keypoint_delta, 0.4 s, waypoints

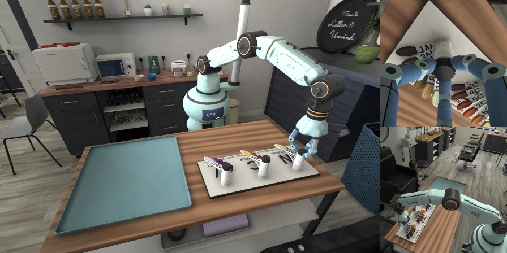R 416 460 533, 0 100 0, -91 0 -41, 22, tips 0 -19 145, 18 8 146, -15 11 146. Base. Camera 567, -2 53 85, 100 3 0

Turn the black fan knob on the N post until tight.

R500501499517500508483499493t500488501i510506501m488506501 B500500500
